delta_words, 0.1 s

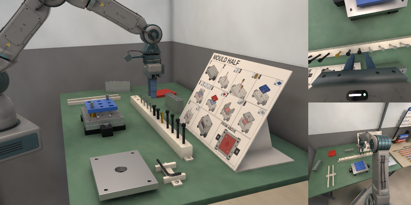R -15 290 1082, 0 100 0, -25 0 97, 31. Base. Camera 1263, -1 29 96, 100 3 0

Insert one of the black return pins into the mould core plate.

R right 8 down 12 ccw 4 tipright 1 B500500500
